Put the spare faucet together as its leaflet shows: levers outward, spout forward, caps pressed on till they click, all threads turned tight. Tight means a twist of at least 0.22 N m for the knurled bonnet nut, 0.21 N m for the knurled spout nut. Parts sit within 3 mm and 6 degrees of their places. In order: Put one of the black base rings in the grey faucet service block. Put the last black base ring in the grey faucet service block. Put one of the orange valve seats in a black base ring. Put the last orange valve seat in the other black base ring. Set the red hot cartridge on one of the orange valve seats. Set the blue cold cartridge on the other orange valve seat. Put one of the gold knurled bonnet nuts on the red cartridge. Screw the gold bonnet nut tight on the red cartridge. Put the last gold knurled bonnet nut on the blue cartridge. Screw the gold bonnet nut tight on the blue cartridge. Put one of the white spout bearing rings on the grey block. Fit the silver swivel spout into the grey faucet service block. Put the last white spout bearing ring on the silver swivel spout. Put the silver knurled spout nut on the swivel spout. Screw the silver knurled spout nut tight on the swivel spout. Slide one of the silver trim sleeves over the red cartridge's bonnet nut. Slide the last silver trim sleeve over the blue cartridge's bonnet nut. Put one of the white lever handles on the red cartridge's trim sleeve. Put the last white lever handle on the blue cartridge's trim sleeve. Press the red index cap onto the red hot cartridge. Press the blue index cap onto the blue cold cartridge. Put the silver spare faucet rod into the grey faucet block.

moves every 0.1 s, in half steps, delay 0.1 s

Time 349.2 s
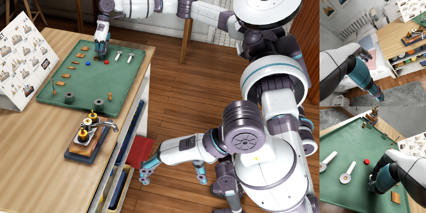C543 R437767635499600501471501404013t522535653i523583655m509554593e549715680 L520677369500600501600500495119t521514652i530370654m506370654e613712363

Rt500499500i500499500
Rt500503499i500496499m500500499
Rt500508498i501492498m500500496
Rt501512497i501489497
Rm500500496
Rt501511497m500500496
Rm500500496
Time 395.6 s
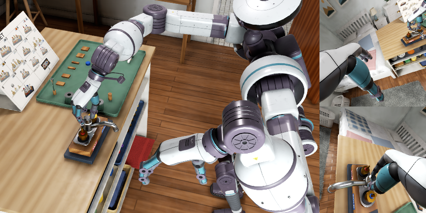C543 R442740480500600500427500432015t521534653i523583655m509556588e504695604 L520677369500600501600500495119t521514652i530370654m506370654e613712363

Rt488501500i511499500
Rt483507500i516494500
Rt484510500i515491500
Rt492510500i507491500
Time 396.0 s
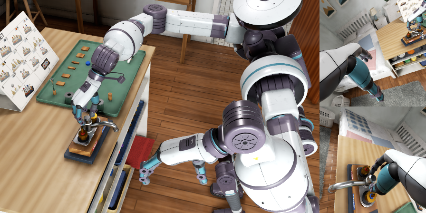C543 R442739480500600500427500432012t508536653i537581655m509556588e504695604 L520677369500600501600500495119t521514652i530370654m506370654e613712363

Rt502511500i499490499
Rt509512499i494488497
Rt511508500i494491498
Rt511507500
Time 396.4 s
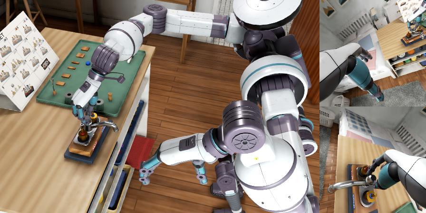C543 R442739480500600500427500432000t504545653i540573654m509556588e504695604 L520677369500600501600500495119t521514652i530370654m506370654e613712363

Rt511506499i495493497
Rt512506499i494493497
Rt513506498i493493497
Rt514507497i492493496
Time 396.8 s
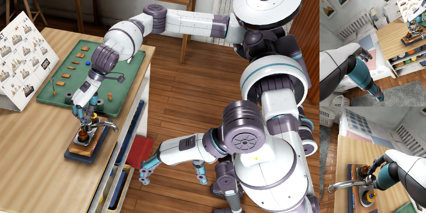C543 R441739480500600500427500432003t508542653i536575655m509556588e504695604 L520677369500600501600500495119t521514652i530370654m506370654e613712363

Rt514508497i492492497
Rt513510497i493491497
Rt512511497i495490497
Rt506500500i496501500
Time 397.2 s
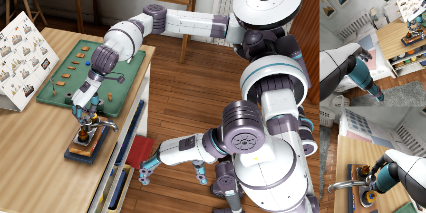C543 R441740480500600500427500432010t517537653i527580655m509556588e504696604 L520677369500600501600500495119t521514652i530370654m506370654e613712363

Rt504498499i498503499
Rt502496499i499505499
R500500500t499497499i502504499
Rt491499500i508501500
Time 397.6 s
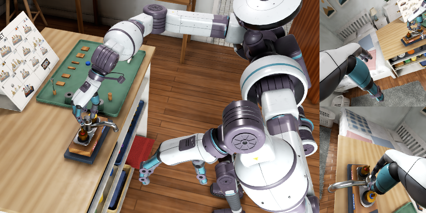C543 R442739480500600500427500432015t521534653i524584654m509556588e504695604 L520677369500600501600500495119t521514652i530370654m506370654e613712363

Rt485504500i515496500
Rt482509500i516491500
Rt489510500i511490500
Rt498511500i502490500
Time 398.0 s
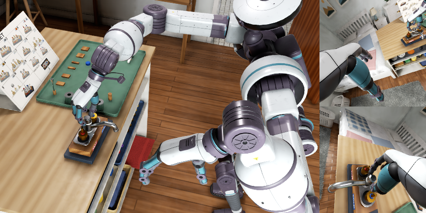C543 R441740480500600500427500432009t505538653i540579654m509556588e504695604 L520677369500600501600500495119t521514652i530370654m506370654e613712363

Rt507512499i496489498
Rt510512499i493488497
Rt510507500i494492498
Rt510506500i494493498
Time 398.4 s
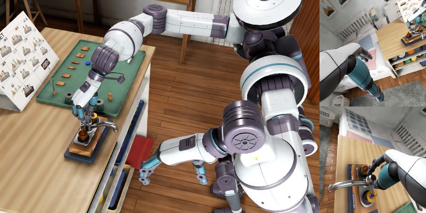C543 R441740480500600500427500432000t505545653i540573654m509556588e504696604 L520677369500600501600500495119t521514652i530370654m506370654e613712363

Rt511506499i494494497
Rt513506498i494494496
Rt514507497i493493496
Rt514508497i492493497
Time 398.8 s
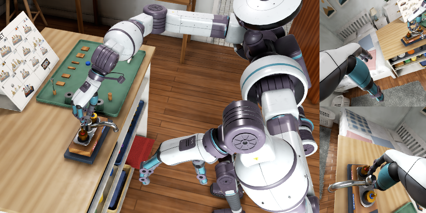C543 R441740480500600500427500432004t509541653i535576654m509556588e504696604 L520677369500600501600500495119t521514652i530370654m506370654e613712363

Rt514509497i492492497
Rt513511497i493491497
Rt511512497
Rt505499500i497502500
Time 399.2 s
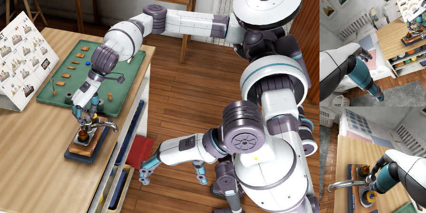C543 R441740480500600500427500432011t518537653i525580654m509556588e504696604 L520677369500600501600500495119t521514652i530370654m506370654e613712363

Rt503496499i500504500
Rt500496499i501504500
Rt495498500i506502500
Rt487502500i513498500
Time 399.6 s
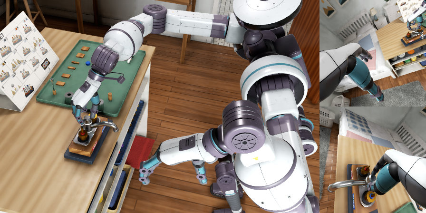C543 R442740480500600500427500432016t521533652i524584654m509556588e504696604 L520677369500600501600500495119t521514652i530370654m506370654e613712363

Rt483508500i517493500
Rt485510500i514491500
Rt494510500i505491499
Rt503511499i497489498
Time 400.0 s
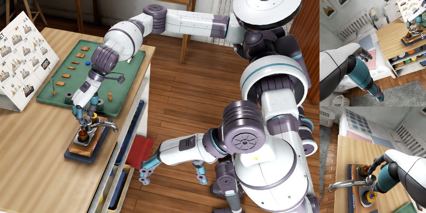C543 R441740480500600500427500432006t503540653i542578655m509556588e504695604 L520677369500600501600500495119t521514652i530370654m506370654e613712363

Rt510512499i493488497
Rt511508500i494491498
Rt511506500i495493498
Rt511506499i495493497
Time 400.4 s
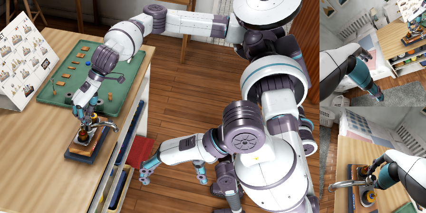C543 R441740480500600500427500432000t505544653i539573654m509556588e504695604 L520677369500600501600500495119t521514652i530370654m506370654e613712363

Rt512506498i494493497
Rt513507498i493493497
Rt513507497i492493496
Rt513509497i492492497
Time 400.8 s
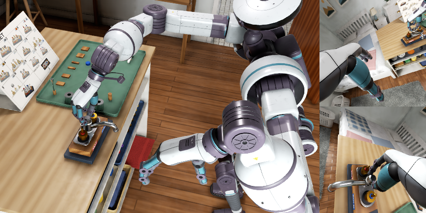C543 R441740480500600500427500432006t511540653i534577655m509556588e504696604 L520677369500600501600500495119t521514652i530370654m506370654e613712363

Rt512510497i493491497
Rt511511497i495490497
Rt505500500i496501500
Rt503497499i498504500
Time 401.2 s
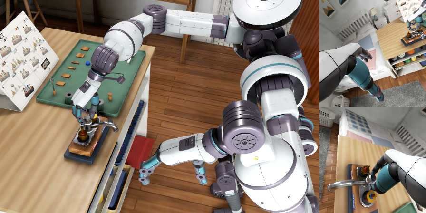C543 R441740480500600500427500432011t520536653i524580654m509556588e504696604 L520677369500600501600500495119t521514652i530370654m506370654e613712363

Rt502496499i500505500
Rt497497499i503504499
R500500500t489500500i510500500
Rt483506500i515495500
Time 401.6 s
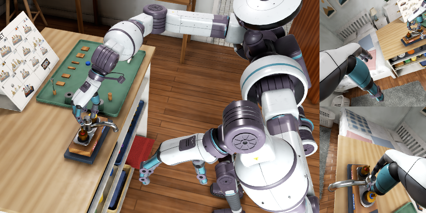C543 R442739480500600500427500432017t520533652i525585654m509556588e504695604 L520677369500600501600500495119t521514652i530370654m506370654e613712363

Rt483510500i516491500
Rt491510500i510491500
Rt500511500i501490499
Rt508512499i494488497
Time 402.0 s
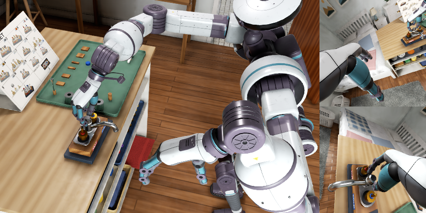C543 R441740480500600500427500432004t502542653i542576654m509556588e504696604 L520677369500600501600500495119t521514652i530370654m506370654e613712363

Rt510511499i493488497
Rt511507500i495493498
Ri495493498
Rt512505499i494494497
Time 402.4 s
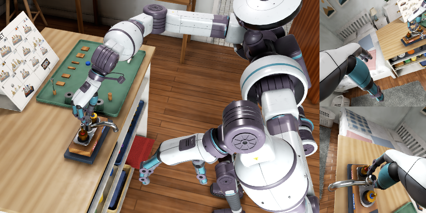C543 R442740480500600500427500432000t505545653i539573654m509556588e504696604 L520677369500600501600500495119t521514652i530370654m506370654e613712363

Rt513506498i493494497
Rt514506497i492493496
Rt514508497i492493497
Rt514509497i493492497
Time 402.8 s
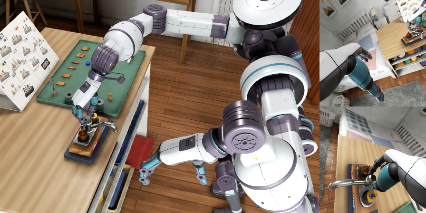C543 R441740480500600500427500432007t512539653i532578654m509556588e504696604 L520677369500600501600500495119t521514652i530370654m506370654e613712363

Rt512511497i494491497
Rt511512497
Rt504498500i497503500
Rt503495499i499506500
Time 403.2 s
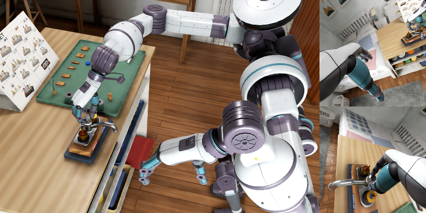C543 R441740480500600500427500432010t519537653i524580654m509556588e504696604 L520677369500600501600500495119t521514652i530370654m506370654e613712363

Rt500496499i501505500
Rt493499500i507502500
Rt486504500i514497500
Rt483508500i517492500
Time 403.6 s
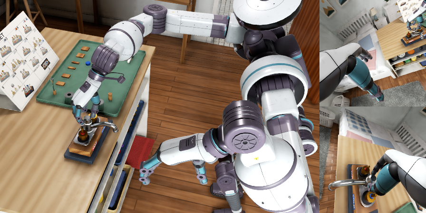C543 R442740480500600500427500432017t517533653i528585654m509556588e504696604 L520677369500600501600500495119t521514652i530370654m506370654e613712363

Rt487510500i512491500
Rt496510500i504490499
Rt505512499i496489498
Rt510512499i493488497
